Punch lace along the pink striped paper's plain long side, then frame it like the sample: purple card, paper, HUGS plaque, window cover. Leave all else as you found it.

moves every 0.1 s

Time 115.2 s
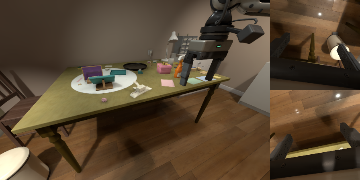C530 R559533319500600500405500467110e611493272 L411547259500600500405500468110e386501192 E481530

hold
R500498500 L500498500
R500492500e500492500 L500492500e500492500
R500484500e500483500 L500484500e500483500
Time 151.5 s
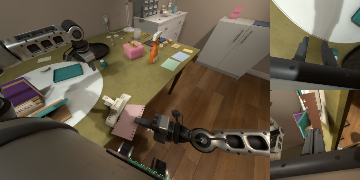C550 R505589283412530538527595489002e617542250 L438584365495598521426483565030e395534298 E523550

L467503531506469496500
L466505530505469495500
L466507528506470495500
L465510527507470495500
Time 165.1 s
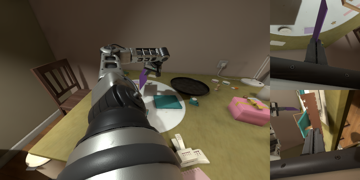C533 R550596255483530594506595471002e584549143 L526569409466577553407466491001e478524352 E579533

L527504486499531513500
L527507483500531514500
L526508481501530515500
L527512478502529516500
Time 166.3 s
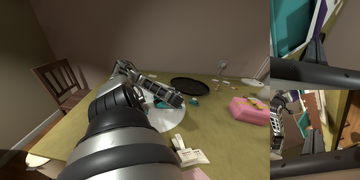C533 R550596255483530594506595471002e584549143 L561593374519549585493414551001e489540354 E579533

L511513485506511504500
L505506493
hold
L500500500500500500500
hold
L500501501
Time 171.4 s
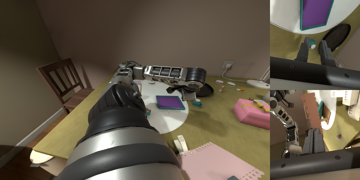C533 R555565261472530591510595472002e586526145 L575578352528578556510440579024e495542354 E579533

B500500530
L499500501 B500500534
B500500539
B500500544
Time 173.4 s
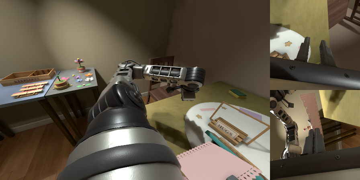C533 R554565261472530591510595472002e588526147 L575578353528578556509440579024e491541354 E579533

B500500584
B500500584
B500500583
B500500582
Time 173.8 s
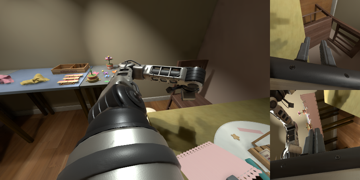C533 R554565261472530591510595472002e586526144 L575578353528578556509440579024e495541354 E579533

B500500580
B500500579
B500500576
B500500574
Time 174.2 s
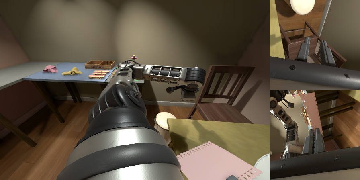C533 R554565261472530591510595472002e586526144 L575578353528578556509440579024e495541354 E579533

B500500571
B500500567
B500500564
B500500560
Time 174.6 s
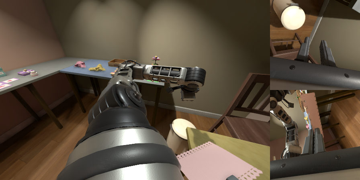C533 R554565261472530591510595472002e588526146 L575578353528578556509440579024e492541354 E579533

B500500556
L501500499 B500500552
B500500548
B500500544
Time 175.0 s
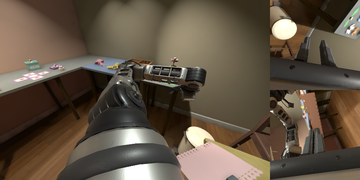C533 R554565261472530591510595472002e586526144 L575578353528578556509440579024e496541354 E579533

R500500499 B500500539
B500500533
B500500528
B500500523
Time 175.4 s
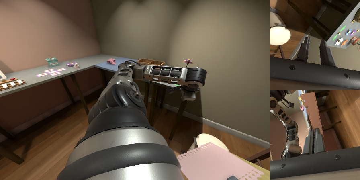C533 R554565261472530591510595472002e586526144 L575578353528578556509440579024e496541354 E579533

B500500518
R501500499 L501500499500501500500 B500500512
B500500507
hold
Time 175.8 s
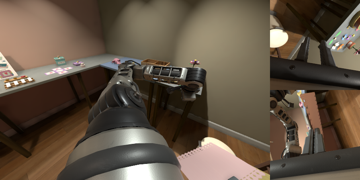C533 R555565261473530591510595472002e586526144 L575578352528578556510440579024e496541354 E579533

hold
hold
E497500
E485501
E465501
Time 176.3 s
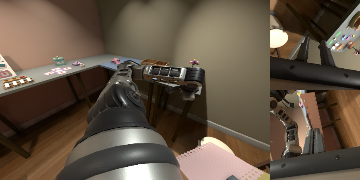C533 R554565261472530591511595472002e586526144 L574578353528578556509440579024e495541354 E578533

E439502
E413503
E389504
E368505
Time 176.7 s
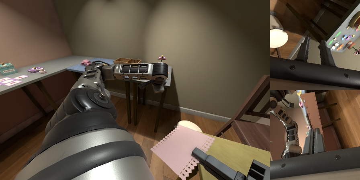C534 R540565276443530576519595477002e609526177 L527577369508578562482440578024e452541344 E559534

E351505
E337506
E328506
E324506
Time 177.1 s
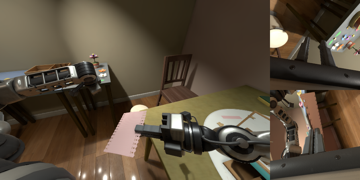C535 R505564287410530532529595492002e618525243 L443577358472578556442440555024e395541295 E525535

E325506
E331506
E342505
E357505
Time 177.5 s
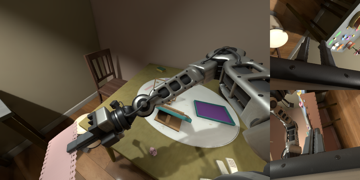C537 R462564271413530461526595514002e574525317 L369576280441578521420440500024e377540201 E481537

E375504
E397504
E423503
E450502
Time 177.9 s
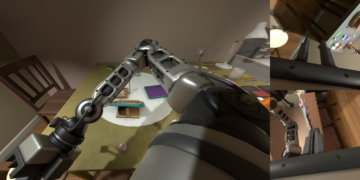C538 R444563242448530420515595526002e513524341 L361576198439578485433440456024e411539136 E448538

hold
hold
hold
hold
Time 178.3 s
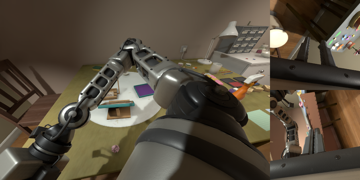C538 R443563236456530415512595527002e503524341 L364576185441578480437440450024e420539128 E443538

hold
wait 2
R503499507500501498500
R507498516500501495500
R514496530500502490500
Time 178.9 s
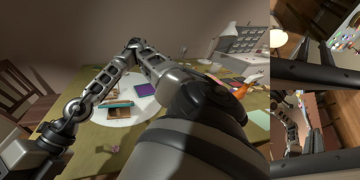C538 R444563240456531416516595527002e507524343 L364576185441578480438440450024e420539128 E443538

R520493542499503486500
R525492551498504485500
R527492555496505484500
R528491556492507484500
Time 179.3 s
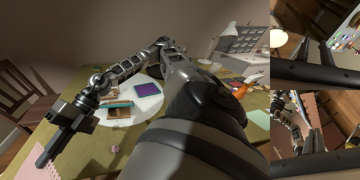C538 R456559264458538417541589520002e534524348 L364576185441578480438440450024e420539128 E443538

R527491556489509486500
R526492556486512490500
R524493557484515493500
R523496559484520496500
